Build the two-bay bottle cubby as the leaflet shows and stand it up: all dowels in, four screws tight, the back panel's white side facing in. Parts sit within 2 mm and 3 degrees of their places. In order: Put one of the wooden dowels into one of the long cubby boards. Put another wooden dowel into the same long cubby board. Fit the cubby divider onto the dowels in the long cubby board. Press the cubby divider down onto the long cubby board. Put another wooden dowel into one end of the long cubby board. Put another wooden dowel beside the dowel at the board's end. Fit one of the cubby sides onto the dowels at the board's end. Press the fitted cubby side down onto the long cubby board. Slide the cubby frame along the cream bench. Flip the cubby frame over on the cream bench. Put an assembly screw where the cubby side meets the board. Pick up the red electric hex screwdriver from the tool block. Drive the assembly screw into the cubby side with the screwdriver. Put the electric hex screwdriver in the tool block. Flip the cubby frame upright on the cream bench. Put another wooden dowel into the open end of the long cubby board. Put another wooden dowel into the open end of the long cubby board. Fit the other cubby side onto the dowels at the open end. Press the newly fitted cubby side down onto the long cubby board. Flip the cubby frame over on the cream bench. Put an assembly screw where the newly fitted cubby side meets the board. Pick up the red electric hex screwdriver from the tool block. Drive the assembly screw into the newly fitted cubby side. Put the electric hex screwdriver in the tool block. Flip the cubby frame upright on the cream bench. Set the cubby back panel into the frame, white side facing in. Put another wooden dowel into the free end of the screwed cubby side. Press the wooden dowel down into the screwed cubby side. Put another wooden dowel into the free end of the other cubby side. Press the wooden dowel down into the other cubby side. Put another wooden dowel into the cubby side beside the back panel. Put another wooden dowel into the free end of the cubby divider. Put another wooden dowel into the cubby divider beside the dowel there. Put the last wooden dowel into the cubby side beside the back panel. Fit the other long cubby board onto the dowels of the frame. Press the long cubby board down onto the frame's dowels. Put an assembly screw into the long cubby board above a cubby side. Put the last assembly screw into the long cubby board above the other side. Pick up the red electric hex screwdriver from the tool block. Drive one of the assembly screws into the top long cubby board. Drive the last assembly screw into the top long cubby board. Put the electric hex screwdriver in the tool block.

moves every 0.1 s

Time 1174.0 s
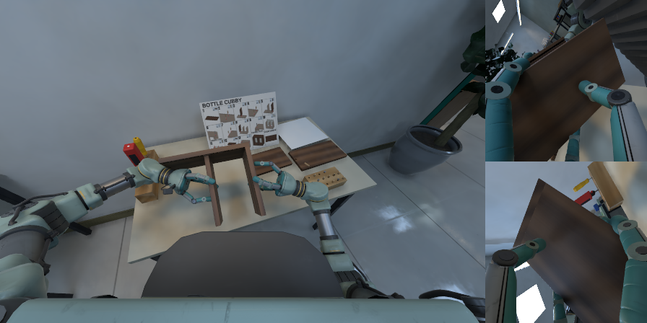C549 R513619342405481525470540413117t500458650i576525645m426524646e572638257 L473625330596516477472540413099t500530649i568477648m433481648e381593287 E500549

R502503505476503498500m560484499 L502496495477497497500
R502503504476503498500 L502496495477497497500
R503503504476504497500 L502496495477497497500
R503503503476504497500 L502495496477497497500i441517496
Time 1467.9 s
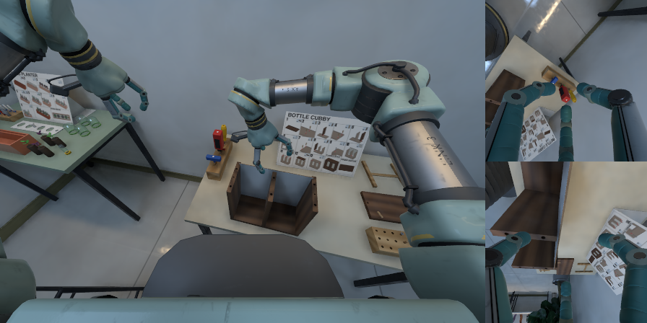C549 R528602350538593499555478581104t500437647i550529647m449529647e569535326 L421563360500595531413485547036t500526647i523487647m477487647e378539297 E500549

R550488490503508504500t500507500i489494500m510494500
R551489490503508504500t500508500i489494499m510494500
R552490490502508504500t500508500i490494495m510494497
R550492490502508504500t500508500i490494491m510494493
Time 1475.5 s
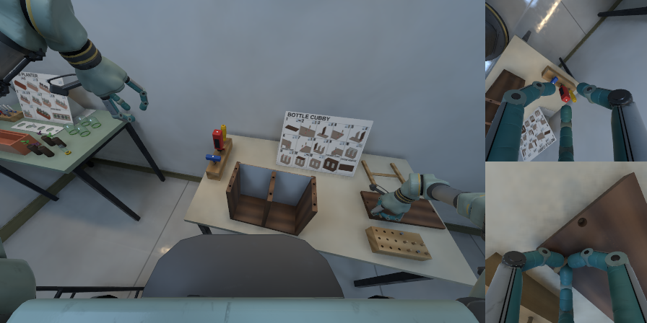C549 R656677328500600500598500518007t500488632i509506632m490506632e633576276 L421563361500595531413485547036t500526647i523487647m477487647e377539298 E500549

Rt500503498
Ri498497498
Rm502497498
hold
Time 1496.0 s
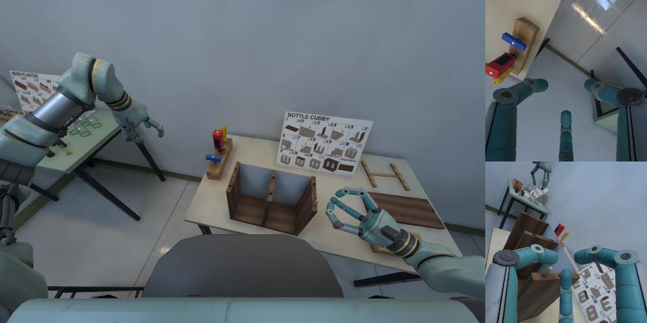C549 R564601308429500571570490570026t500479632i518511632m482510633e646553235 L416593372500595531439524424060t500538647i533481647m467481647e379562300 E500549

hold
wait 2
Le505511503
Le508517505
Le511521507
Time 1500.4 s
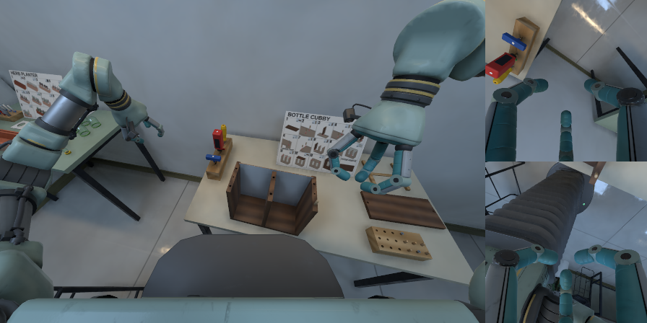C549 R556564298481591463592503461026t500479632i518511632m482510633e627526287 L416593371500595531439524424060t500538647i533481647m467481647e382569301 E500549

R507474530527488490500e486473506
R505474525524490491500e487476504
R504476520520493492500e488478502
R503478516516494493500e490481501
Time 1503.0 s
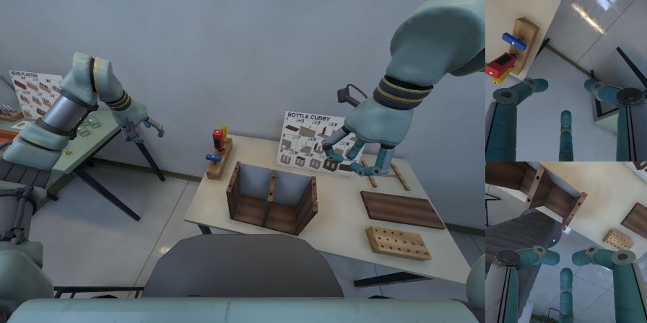C549 R559569312500600500597500477020t500481632i516509632m485509632e624525290 L416593371500595531439524424060t500538647i533481647m467481647e382569301 E500549

R500538499
R500538498
R500538498
R501537498
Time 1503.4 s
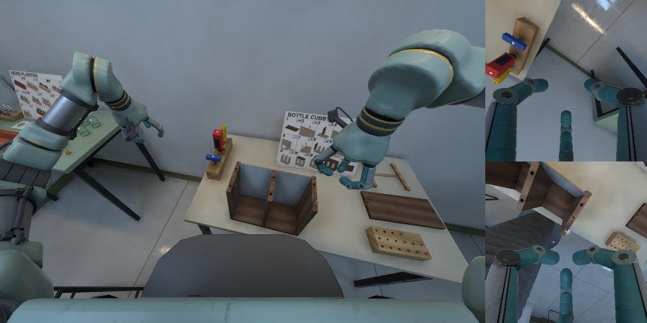C549 R559581312500600500597500477022t500481633i516509632m484510633e626532291 L416593371500595531439524424060t500538647i533481647m467481647e382569301 E500549

R501537498
R501537499
R500538499
R500538499
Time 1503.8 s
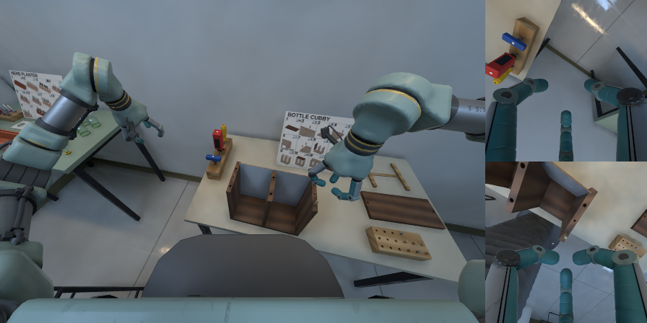C549 R559593312500600500597500477022t500481633i516509632m484510633e627539292 L416593371500595531439524424060t500538647i533481647m467481647e382569301 E500549

R500539499
R500537498
R500534498
R500524498
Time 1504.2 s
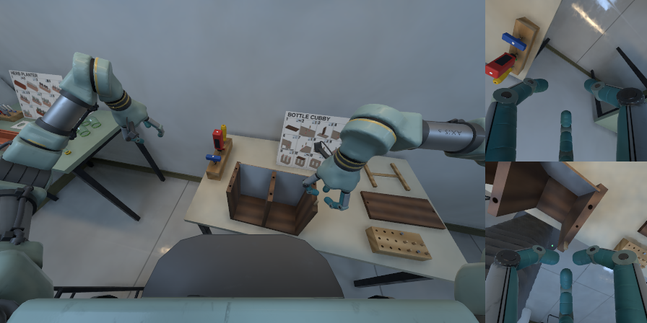C549 R559605312500600500597500477022t500481633i516509632m484510633e627546293 L416593371500595531439524424060t500538647i533481647m467481647e382569301 E500549

hold
hold
hold
hold
R500504500
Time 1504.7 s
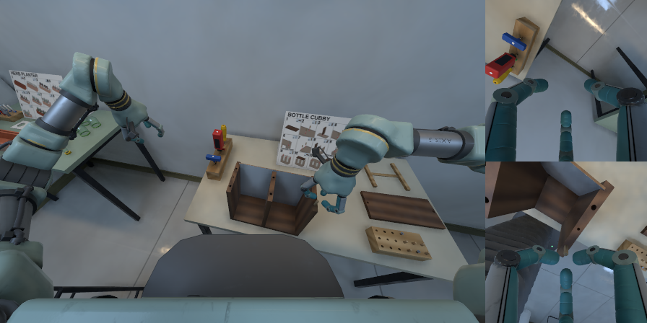C549 R559609312500600500597500477022t500481633i516509632m484510633e627548293 L416593371500595531439524424060t500538647i533481647m467481647e382569301 E500549

R500508500
R501511500
R501512499
R501511499
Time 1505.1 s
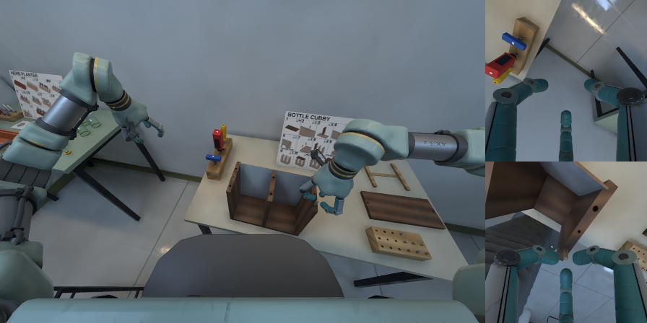C549 R559612312500600500597500478022t500481633i516509632m484510633e627550293 L416593371500595531439524424060t500538647i533481647m467481647e382569301 E500549

R500510499
R500507499
hold
hold
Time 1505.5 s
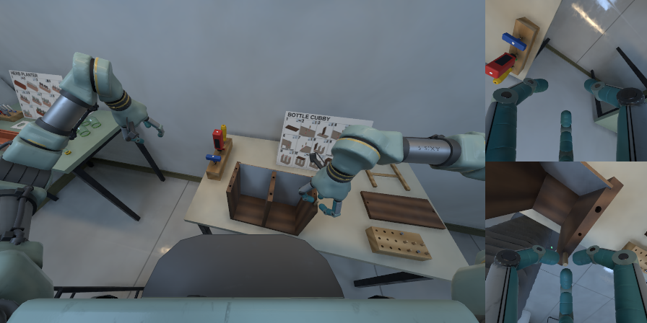C549 R559615312500600500597500477022t500481633i516509632m484510633e627551293 L416593371500595531439524424060t500538647i533481647m467481647e382569301 E500549

hold
Rt500505500i497498501m503498500
Rt500506500i496498501m504497500
Rm504497500
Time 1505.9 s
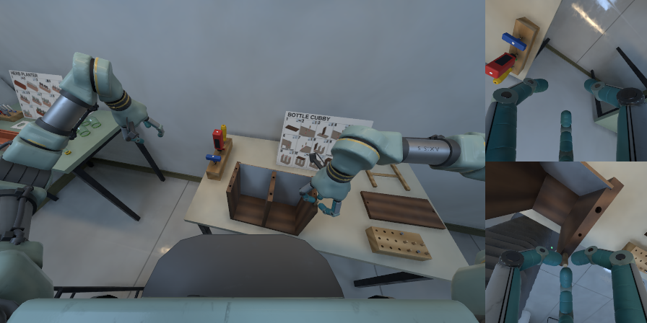C549 R559615312500600500597500477015t500485633i514508633m486508633e627551293 L416593371500595531439524424060t500538647i533481647m467481647e382569301 E500549

Rt500504500i495497500m504497500
Rt500504500i495497500m505498500
Rt500504500i495497500m505498500
Rt500505500i495497500m505498500
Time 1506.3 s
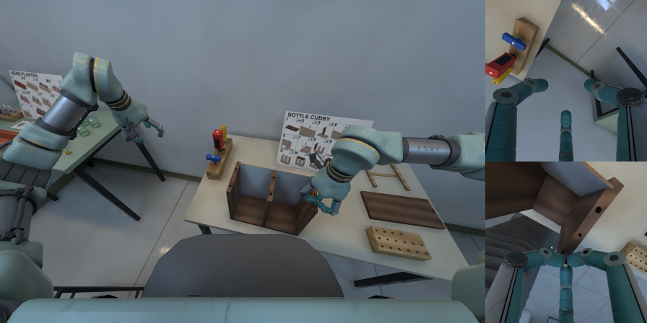C549 R559615312500600500597500477005t500489633i509505633m491506633e627551293 L416593371500595531439524424060t500538647i533481647m467481647e382569301 E500549

Rt500499500i495497500m500500499
Rt500504497i494497495m506496495
Rt500513489i483490483m517490484
Rt500517486i479488477m522487479
Ri480489479m521488480
hold
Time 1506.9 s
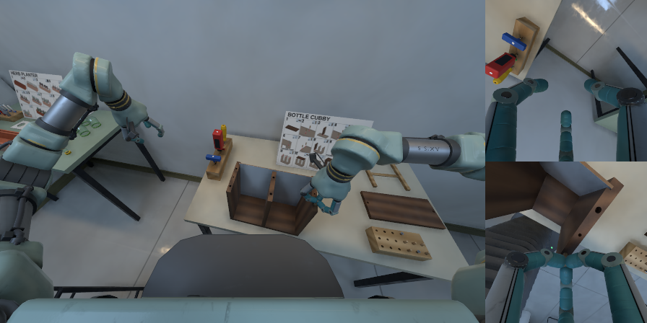C549 R559615312500600500597500477002t500491632i507504633m491505632e627551293 L416593371500595531439524424060t500538647i533481647m467481647e382569301 E500549

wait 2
R500503499
R500508498
R500513498t500517486i479488478m522487479
R500517498t500519484i477487474m524485475
R500519499t500520482i475485471m526484472
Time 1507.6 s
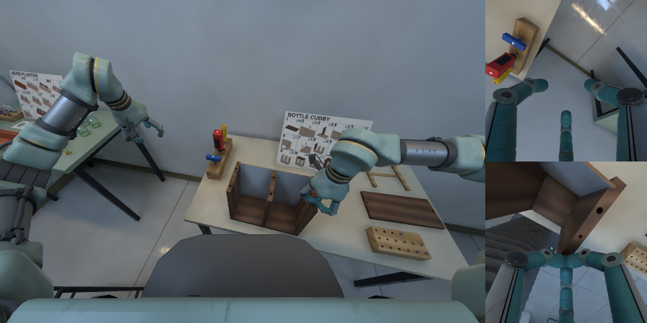C549 R559617312500600501597501477002t500491632i507504632m491506632e627553293 L416593371500595531439524424060t500538647i533481647m467481647e382569301 E500549

R501520499t500521481i474485469m527484470
R501521499
R501522498
R501520498499500499500
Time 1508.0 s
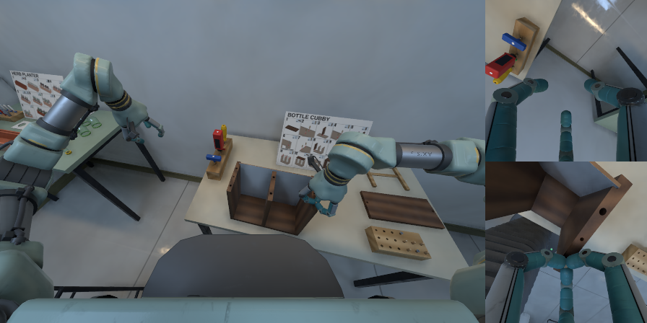C549 R559619313500600501597501477003t500491631i507505631m491506631e627554294 L416593372500595531439524425060t500538647i533481647m467481647e382569302 E500549

hold
hold
hold
hold
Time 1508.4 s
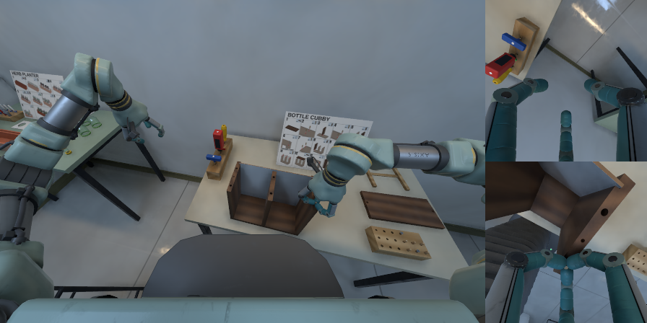C549 R559620313500600501597500477003t500491630i507505631m491507630e627554294 L417593372500595531439524425060t500538647i533481647m467481647e383569302 E500549

R502510498
R502504498
R502500498
R501496498t500516488i479487479m522486480
R501495498t500506496i492495494m509495494
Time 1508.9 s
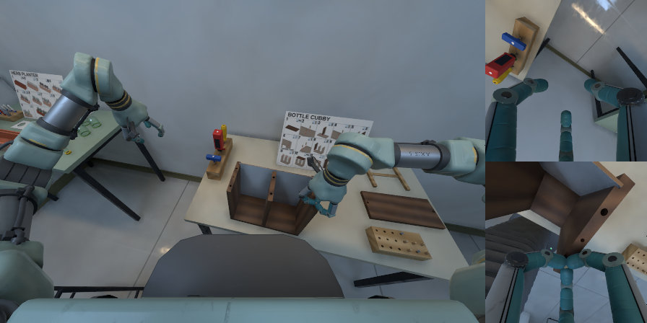C549 R559619312500600500597500478003t500491631i507505632m491506631e627554294 L416593372500595530439524424060t500538647i533481647m467481647e382569301 E500549

Rt500499499i500500499m500500499
Rt500498499i502501499m498501499
Rt500497499i503502499m497502499
Rt500496500i504503500m496503500 L500499498
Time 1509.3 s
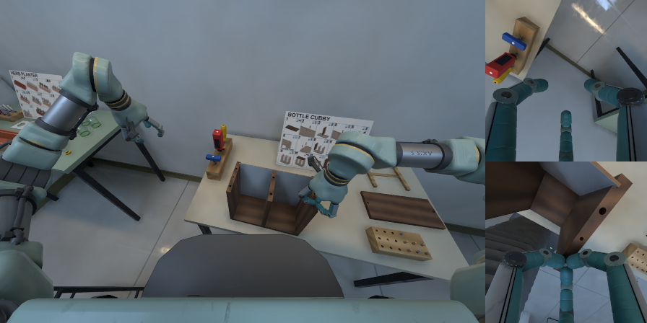C549 R559619312500600500597500477006t500489631i508505631m490507631e626553293 L416593371500595531439524424060t500538647i533481647m467481647e382569301 E500549

Rt500494501i506504501m496502501
Ri506503501m496501501
Ri504502501m497501501
Rt500498501
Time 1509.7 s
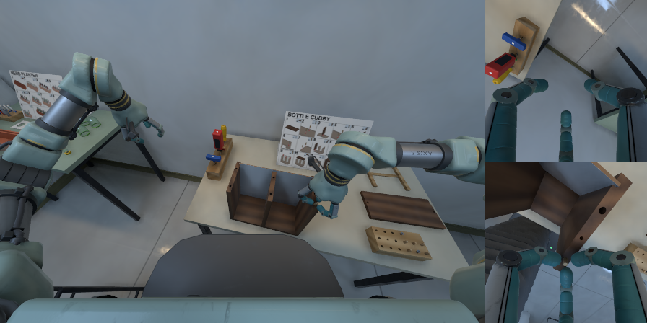C549 R559619312500600500597500477017t500483632i514509632m486509632e626553293 L416593371500595531439524424060t500538647i533481647m467481647e382569301 E500549

R500497499i501500501
R500486499
R501472499
R502461499m500500501
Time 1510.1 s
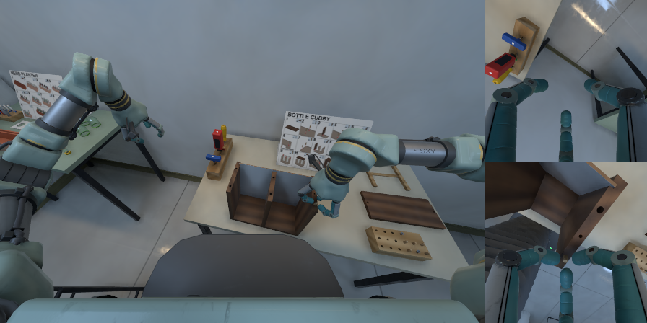C549 R559616312501600500597500477020t500482632i515509633m485509632e627552293 L416593371500595530439524424060t500538647i533481647m467481647e382569301 E500549

R506458498
R514463496
R523470494500499500500
R532481493
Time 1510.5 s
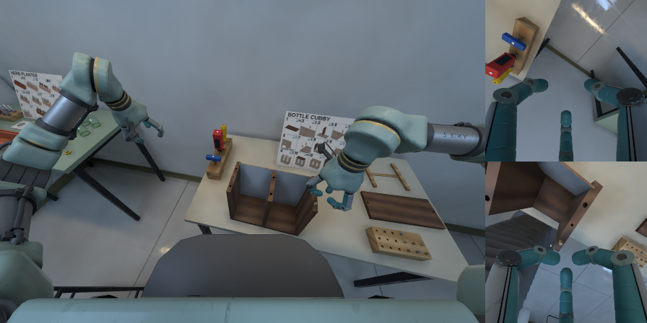C549 R563604311500600500597500478020t500482632i515509633m485509633e629545289 L416593371500595531439524424060t500538647i533481647m467481647e382569301 E500549

R537489493
R541497493
R543502493
R544507492
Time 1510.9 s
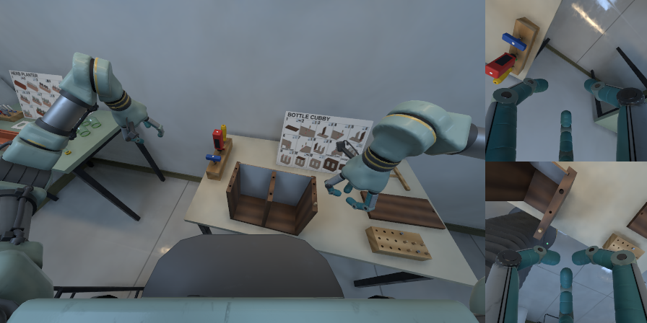C549 R575602310500600500598500478020t500482632i515509633m485509633e637545277 L416593371500595531439524424060t500538647i533481647m467481647e382569301 E500549

R545510492500499500500
R545512492
R545514492
R544516492
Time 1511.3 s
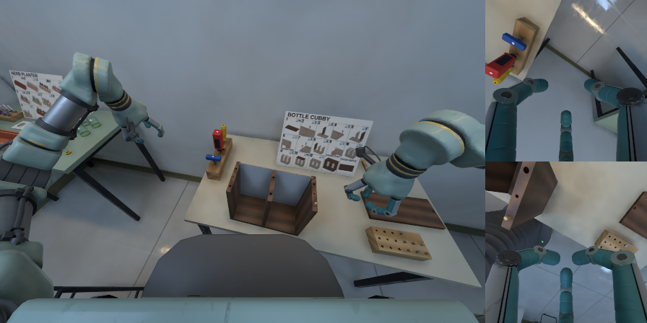C549 R589605307500600500598500479020t500482632i515509633m485509633e642547261 L416593371500595531439524424060t500538647i533481647m467481647e382569301 E500549

R543517492
R542518492
R542518492
R542519493
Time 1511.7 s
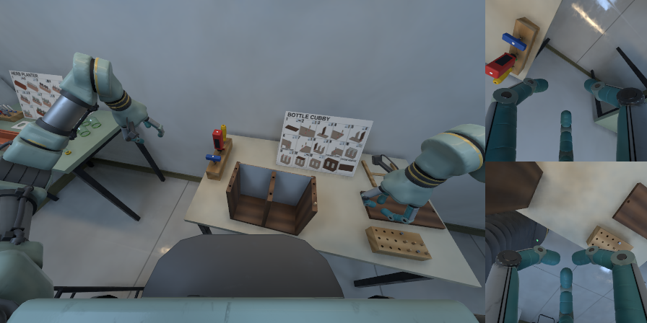C549 R602611305500600500598500479020t500482632i515509633m485509633e645550249 L416593371500595531439524424060t500538647i533481647m467481647e382569301 E500549

R544521492500499499500
R545523492
R544524492
R542524492
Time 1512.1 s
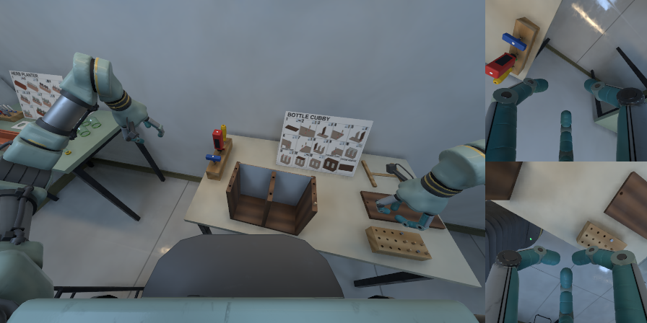C549 R616619303500600500598500480020t500482632i515509633m485509633e646551240 L416593371500595531439524424060t500538647i533481647m467481647e382569301 E500549

R540523493
R539524493
R539525493
R539527493501499500500
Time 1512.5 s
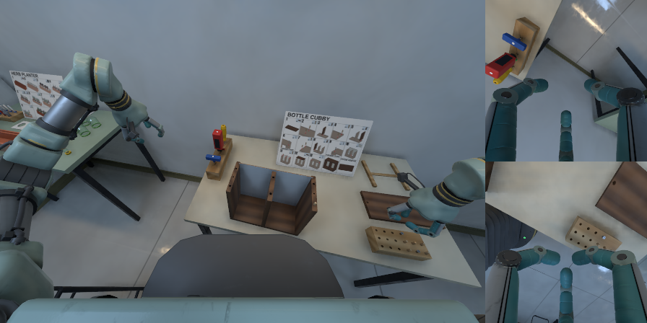C549 R629627301500600500598500480020t500482632i515509633m485509633e646552234 L416593371500595531439524424060t500538647i533481647m467481647e382569301 E500549

R539528493
R539530492
R538530493
R535530493
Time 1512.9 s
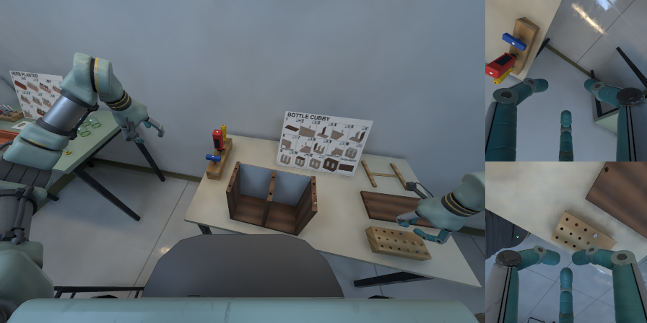C549 R641636299500600500598501481020t500482632i515509633m485509633e646552233 L416593371500595531439524424060t500538647i533481647m467481647e381569301 E500549

R533530494500499499500
R530530494
R528532494
R526533495
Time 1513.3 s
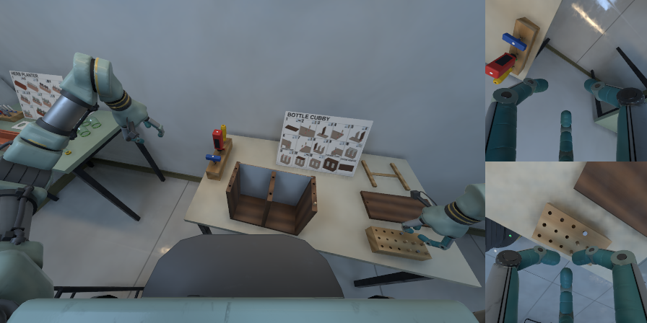C549 R651646298500600500598500482020t500482632i515509633m485509633e646553236 L416593371500595531439524424060t500538647i533481647m467481647e381569301 E500549

R523535495
R518535497
R514533497
R508524498
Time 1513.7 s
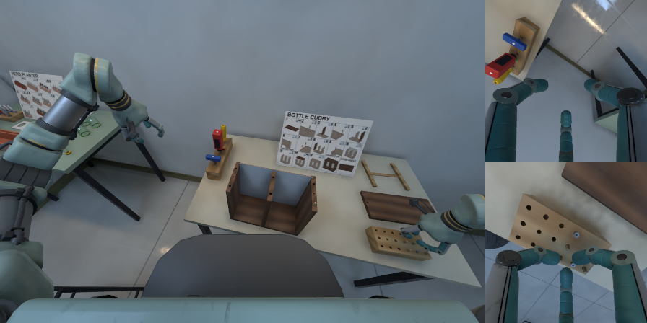C549 R657658296500600500598500482020t500482632i515509633m485509633e645555242 L416593371500595531439524424060t500538647i533481647m467481647e381569301 E500549

hold
hold
hold
hold
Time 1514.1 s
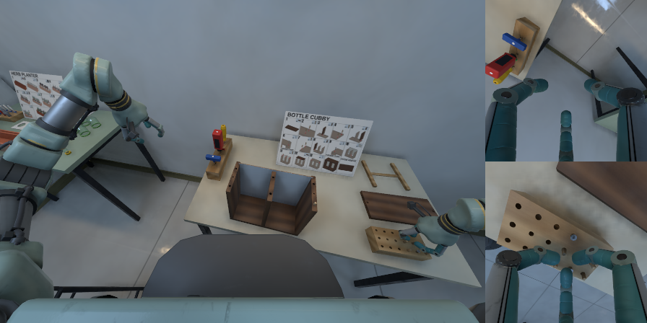C549 R659661296500600500598500482020t500482632i515509633m485509633e645556244 L416593371500595531439524424060t500538647i533481647m467481647e381569301 E500549

hold
hold
hold
hold
R498498500
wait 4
